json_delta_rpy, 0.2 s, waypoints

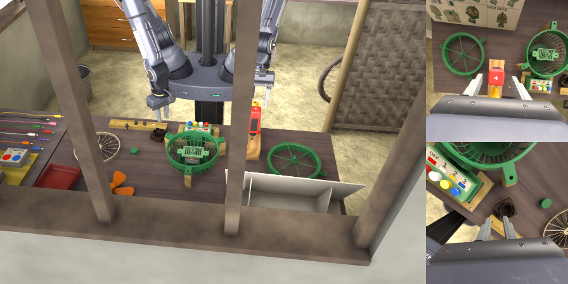R 334 -148 104, 0 0 -100, 73 -69 0, 26. L 389 231 255, 26 0 -97, -1 -100 0, 64. Base. Camera 1512 171 1085, -73 -7 -68, -10 99 1

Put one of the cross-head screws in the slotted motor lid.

{"right": {"position": {"x": -26.5, "y": -36.5, "z": -11.7}, "rotation": {"roll": 0.0, "pitch": 0.1, "yaw": 8.1}}, "left": {"position": {"x": 0.0, "y": -0.2, "z": 0.0}}, "base": {"forward": 0.2, "left": -0.2, "turn_left": 0.0}}
